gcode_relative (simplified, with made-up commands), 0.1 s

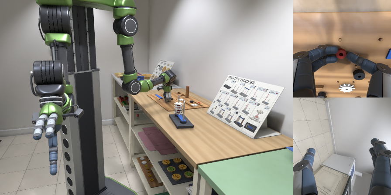R 533 -536 227, 74 -50 -45, 37 -25 89, 126, tips 0 -75 146, 12 74 147, -12 74 147. L 137 630 8, 2 -1 -100, -76 65 -2, 17, tips 0 18 129, 12 -17 130, -12 -17 130. Base. Camera 976 -743 482, -58 77 -26, 80 61 1

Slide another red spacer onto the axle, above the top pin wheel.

T2 G91 G1 X0.0 Y0.0 Z0.0 A0.0 B0.0 C0.0 S7.8
T2 M100 (thumb) 0.0 -1.9 0.7
T2 M100 (index) 0.0 2.3 0.0
T2 M100 (middle) 0.0 2.3 0.0
